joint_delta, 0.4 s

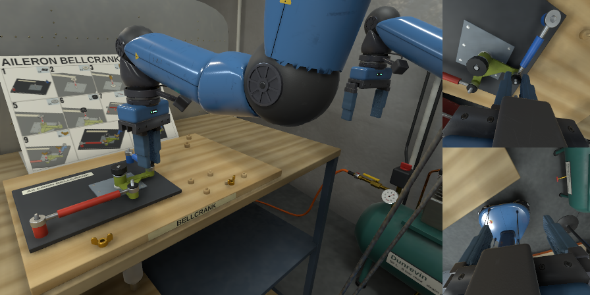R joints -3 -1 114 0 -113 4, 417 -195 132, 0 0 -100, 0 -100 0, 94. L joints 24 4 97 0 -101 14, 431 372 72, 0 0 -100, 62 -78 0, 19. Torso joints 815. Camera -108 415 308, 87 -33 -37, -35 -94 2

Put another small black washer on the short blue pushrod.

L500500493500507500510
